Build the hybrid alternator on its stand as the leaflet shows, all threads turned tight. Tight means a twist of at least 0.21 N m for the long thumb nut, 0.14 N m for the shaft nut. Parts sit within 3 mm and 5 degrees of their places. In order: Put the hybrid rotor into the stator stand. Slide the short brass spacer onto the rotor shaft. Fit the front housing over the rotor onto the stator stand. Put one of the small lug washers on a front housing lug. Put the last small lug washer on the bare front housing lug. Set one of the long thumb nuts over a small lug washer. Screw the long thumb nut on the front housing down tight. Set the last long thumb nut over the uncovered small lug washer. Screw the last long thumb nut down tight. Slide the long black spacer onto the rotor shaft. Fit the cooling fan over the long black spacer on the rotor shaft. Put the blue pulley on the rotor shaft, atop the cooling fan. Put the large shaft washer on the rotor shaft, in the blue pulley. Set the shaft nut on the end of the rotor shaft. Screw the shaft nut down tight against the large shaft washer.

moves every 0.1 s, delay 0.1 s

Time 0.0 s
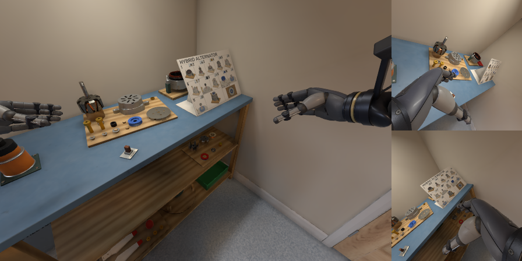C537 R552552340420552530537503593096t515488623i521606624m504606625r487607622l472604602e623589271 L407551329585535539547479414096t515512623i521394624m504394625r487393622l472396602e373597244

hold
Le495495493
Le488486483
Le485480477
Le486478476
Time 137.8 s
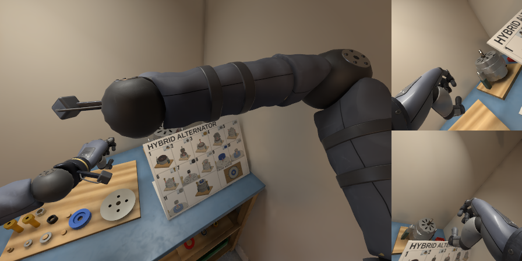C537 R471548339494582557491442581018t517524606i517570607m506544574r490541566l479539560e554524314 L422607346503583555498556417015t517475606i517432608m506456574r490460566l478461560e363568244

R500496500 L506512488501505501500
L504506496500502500500
hold
L500500500
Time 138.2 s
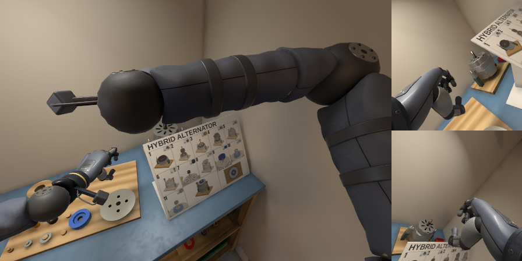C537 R470547338494582557491442581018t517524606i517570607m506544574r490541566l479539560e554521312 L425611341506582557492557418015t517475606i517432608m506456574r490460566l478461560e362569239

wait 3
R500500500
R499500500
hold
L500500500
hold
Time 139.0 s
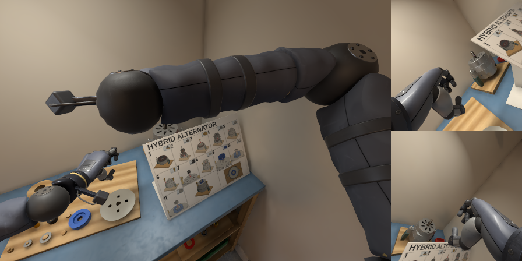C537 R470547338494582557491442581018t517524606i517570607m506544574r490541566l479539560e554521312 L425611341506582557492557418015t517475606i517432608m506456574r490460566l478461560e362569239

hold
B500500502
B500500508
B500500517
B500500526
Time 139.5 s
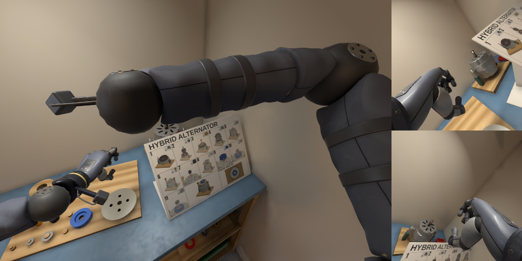C537 R470547338494582557491442581018t517524606i517570607m506544574r490541566l479539560e554521312 L424611341506582557492557418015t517475606i517432608m506456574r490460566l478461560e362569240

L498500499 B500500535
R499500499 B500500542
R499500499 B500500549
B500500556
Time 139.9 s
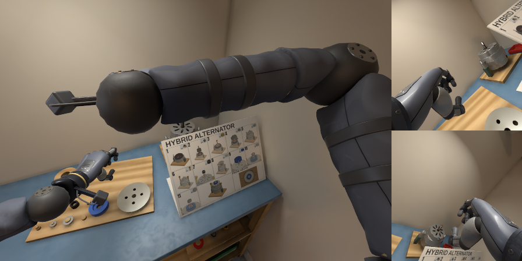C537 R470547338494582557491442581018t517524606i517570607m506544574r490541566l479539560e555521311 L424611341506582557492557418015t517475606i517432608m506456574r490460566l478461560e362569241

B500500562
R499500499 L499500499 B500500567
B500500571
B500500575
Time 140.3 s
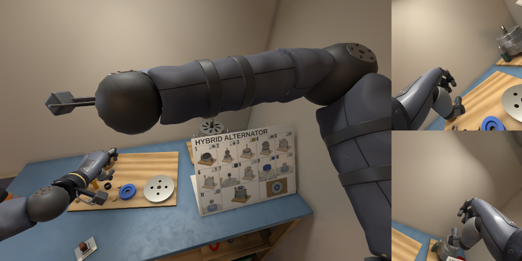C537 R470547338494582557491442581018t517524606i517570607m506544574r490541566l479539560e556521311 L424611340506582557492557418015t517475606i517432608m506456574r490460566l478461560e363569242

B500500578
B500500580
B500500580
B500500580
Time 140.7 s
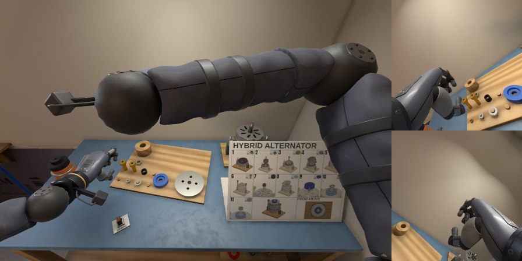C537 R470547338494582557491442581018t517524606i517570607m506544574r490541566l479539560e556522311 L424611340506582557492557418015t517475606i517432608m506456574r490460566l478461560e363569243

B500500579
B500500577
B500500574
B500500570
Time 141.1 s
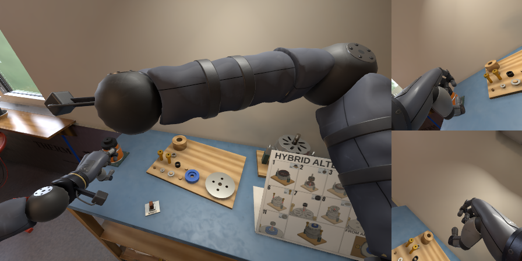C537 R470547338494582557491442581018t517524606i517570607m506544574r490541566l479539560e556521311 L424611340506582557492557418015t517475606i517432608m506456574r490460566l478461560e363569242

B500500565
B500500559
L501499500 B500500552
B500500545
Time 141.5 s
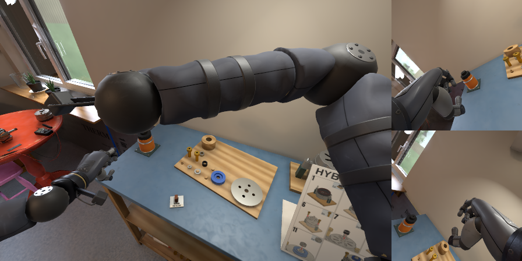C537 R470547338494582557491442581018t517524606i517570607m506544574r490541566l479539560e555521311 L424611340506582557492557418015t517475606i517432608m506456574r490460566l478461560e363569241

B500500538
B500500530
R502500501 L501500501 B500500522
L502500501 B500500513
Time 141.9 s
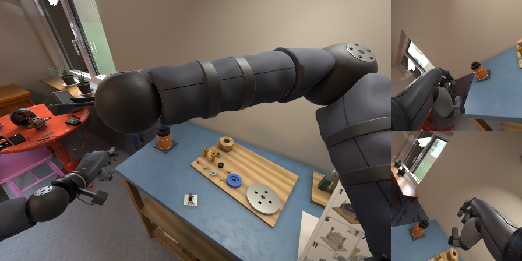C537 R470547338494582557491442581018t517524606i517570607m506544574r490541566l479539560e554521312 L424611341506582557492557418015t517475606i517432608m506456574r490460566l478461560e362569240

hold
hold
hold
hold
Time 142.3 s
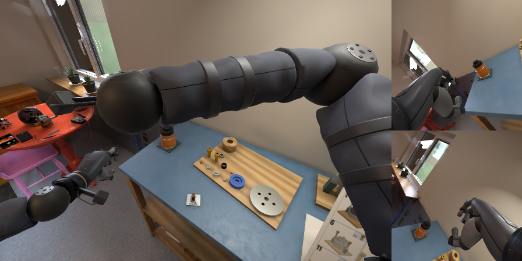C537 R470547338494582557491442581018t517524606i517570607m506544574r490541566l479539560e553522312 L424611341506582557492557418015t517475606i517432608m506456574r490460566l478461560e362569239

hold
R507506505499502500500
R516514511499504501500
R524524517498506502500
R529531521496509503500
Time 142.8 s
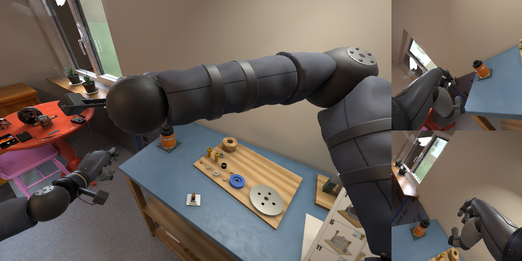C537 R473550341495582557494443582018t517524606i517570607m506544574r490541566l479539560e556524314 L425611341506582557492557418015t517475606i517432608m506456574r490460566l478461560e362569239

R529536522495512504500e516520506
R527538522495513503500e511519505
R525539520495514503500
R524540519495515504500
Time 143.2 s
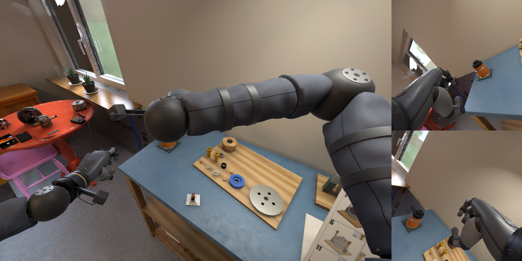C537 R486566350500586551510449585018t517524606i517570607m506544574r490541566l479539560e563533316 L424611341506582557492557418015t517475606i517432608m506456574r490460566l478461560e362569239

R523541519495516505500
R522541519494516504500e502516503
R520539517494516504500e498509502
R518537515494517505500e496515503
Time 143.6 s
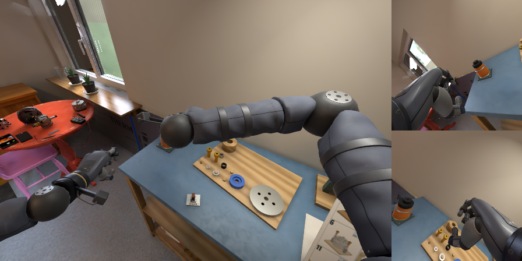C537 R496584358505590543534458584018t517524606i517570607m506544574r490541566l479539560e565543318 L424611341506582557492557418015t517475606i517432608m506456574r490460566l478461560e362569239

R516537514493517505500e498520503
R515536514493516504500e495522503
R514535513494516504500e493514502
R513534511494517505500e493509501
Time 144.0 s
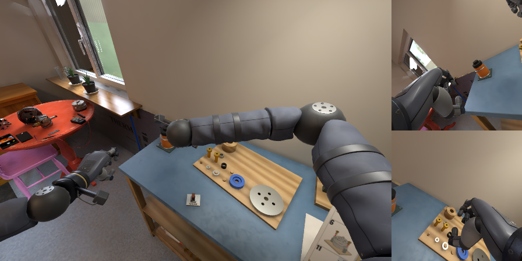C537 R504601365508594532557469576018t517524606i517570607m506544574r490541566l479539560e564552320 L424612341506582557492557418015t517475606i517432608m506456574r490460566l478461560e362569239

R511533510494517505500
R510531510494516504500
R509531509494516504500
R508531508494516505500
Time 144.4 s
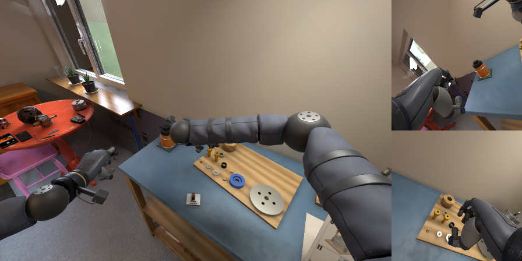C537 R509615369509598520577481561018t517524606i517570607m506544574r490541566l479539560e561557320 L424610341506582557492557418015t517475606i517432608m506456574r490460566l478461560e362569239

R507531507494516505500
R505530506494516504500e484516499
R502529504494517504500
R500528502495516505500
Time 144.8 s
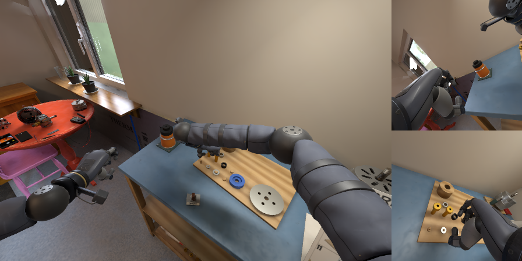C537 R512630372505599509591491541018t517524606i517570607m506544574r490541566l479539560e555567320 L424611341506582557492557418015t517475606i517432608m506456574r490460566l478461560e362569239

R498524500495513504500
R497518500496510503500
R498509499498506502500
R499503499
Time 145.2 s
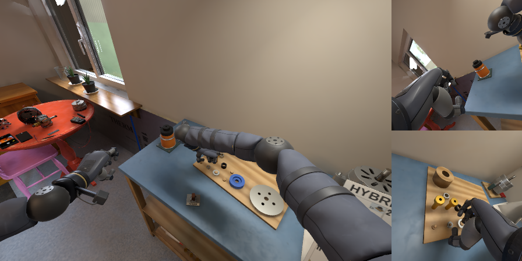C537 R511641372501600500598499521018t517524606i517570607m506544574r490541566l479539560e547574318 L424611341506582557492557418015t517475606i517432608m506456574r490460566l478461560e362569239

hold
hold
R504506499501499500500
R506512497
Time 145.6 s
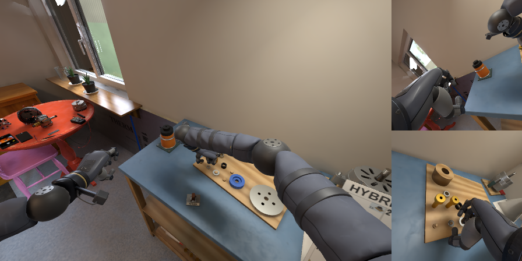C537 R510642372500600500598500520018t517524606i517570607m506544574r490541566l479539560e546575318 L424611341506582557492557418015t517475606i517432608m506456574r490460566l478461560e362569239

R505515497500499500500
R503516499
R501515500
R500513499
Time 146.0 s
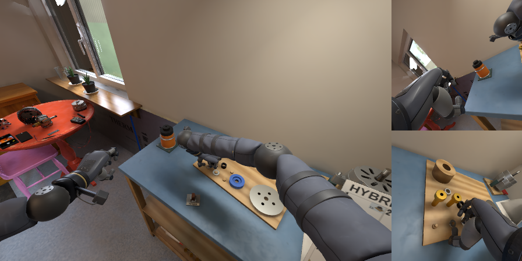C537 R512648371500600500598500521018t517524606i517570607m506544574r490541566l479539560e548578318 L424611341506582557492557418015t517475606i517432608m506456574r490460566l478461560e362569239

R500507499
hold
R500500500
hold
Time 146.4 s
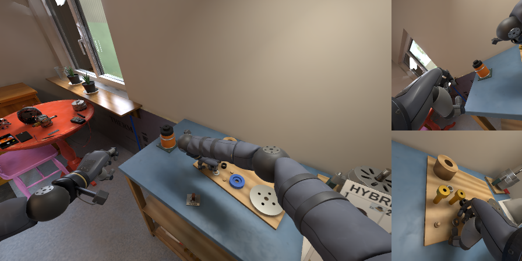C537 R513651371500600500598500521018t517524606i517570607m506544574r490541566l479539560e547580317 L424611341506582557492557418015t517475606i517432608m506456574r490460566l478461560e362569239

Rt500504500i500496501
Rt500505500
Ri500495500
Ri501495500
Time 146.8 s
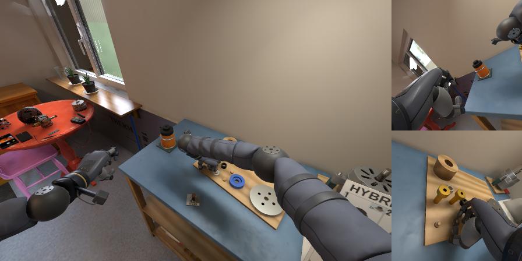C537 R512651371500600500598500521013t517528606i517567608m506544574r490541566l479539560e547580317 L424611341506582557492557418015t517475606i517432608m506456574r490460566l478461560e362569239

Ri501495500
Rt500501500i500495500
Rt500502500i500495500
Rt500503500i500495500
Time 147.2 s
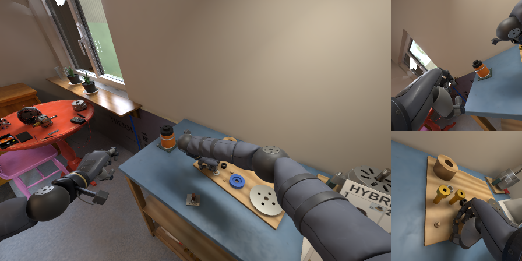C537 R512651371500600500598500521008t517530607i518562608m506544574r490541566l479539560e547580317 L424611341506582557492557418015t517475606i517432608m506456574r490460566l478461560e362569239

Rt500500499i500499499
Rt501502499i501497498m500500499r500500499l500500499
Rt501503498i501496497m500500497r500500497l501500497
hold
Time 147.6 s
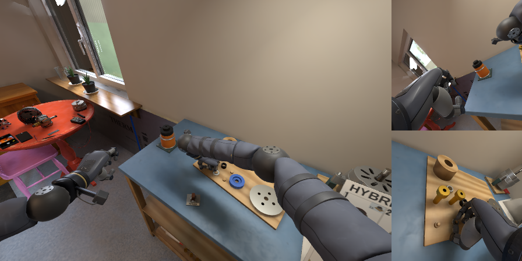C537 R512651371500600500598500521007t517531606i518561608m506544574r490540566l479539559e547580317 L424611341506582557492557418015t517475606i517432608m506456574r490460566l478461560e362569239

Rt500503499i501495498m500500497r500500497
Rm500500497r500500497l500500497
Rm500500497
R500499500m500500497r500500497
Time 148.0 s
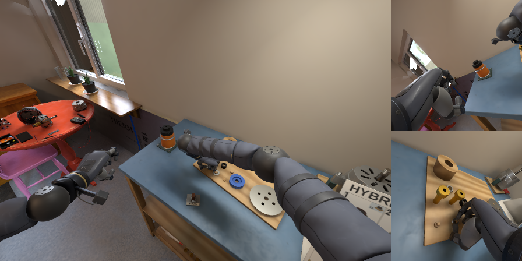C537 R512651371500600500598500521006t518531606i518561608m506544570r490540562l479539556e547580317 L424611341506582557492557418015t517475606i517432608m506456574r490460566l478461560e362569239

R500493500m500500497r500500497l500501498
R503486501500499500500
R515482502500494500500m500500497r500501498l500501498e522486505
R529481501500489500500e541482504
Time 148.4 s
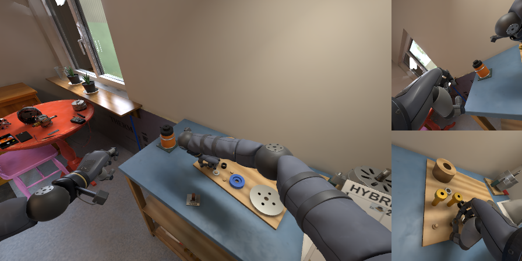C537 R514647371500600500597500523006t518531607i518561608m506544566r490540559l479540553e549579318 L424611341506582557492557418015t517475606i517432608m506456574r490460566l478461560e362569239

R540479498500488500500
R546477496500490500500m500501499r499501499l500501499
R547476495500491500500
R545476493499492500500e550480488
